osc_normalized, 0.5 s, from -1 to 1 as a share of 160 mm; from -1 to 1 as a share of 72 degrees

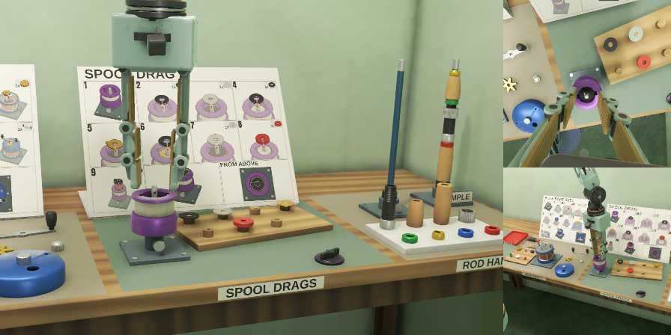R 537 -441 913, 0 0 -100, -36 -93 0, 47. Camera -459 -206 1170, 90 -36 -23, -36 -93 4

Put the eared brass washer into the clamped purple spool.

[0.219, -0.488, 0.075, 0.000, 0.000, 0.000, 0.47]
